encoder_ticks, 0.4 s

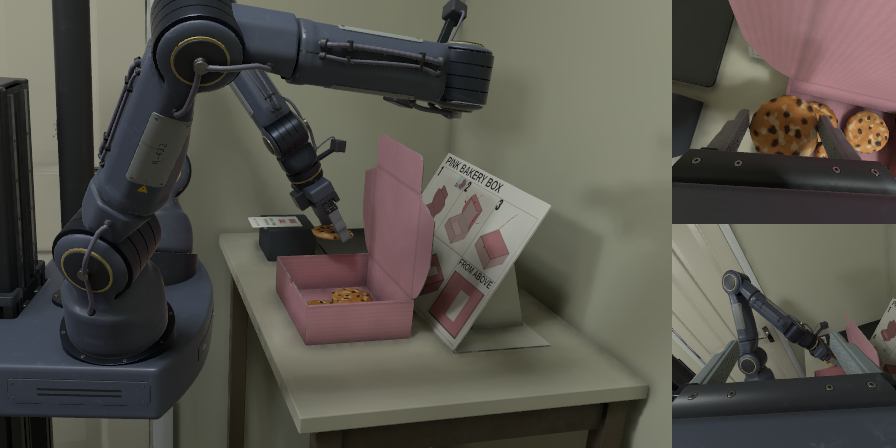R joints 15 23 26 80 55 95 102, 415 -55 483, -34 94 -7, 90 30 -32, 110. L joints 15 8 9 136 -89 26 89, 397 296 133, 48 19 -86, 35 -94 -1, 83. Torso joints 553. Base. Camera 278 -1165 587, 8 95 -29, 100 -6 6
2220,2311,2348,2957,2675,3131,3213,110,2217,2135,2154,3595,1040,2343,3060,83,553,0,0,2048

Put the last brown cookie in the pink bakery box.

2220,2310,2348,2956,2676,3131,3214,110,2177,2329,2243,3573,856,2460,3333,80,552,0,0,2048
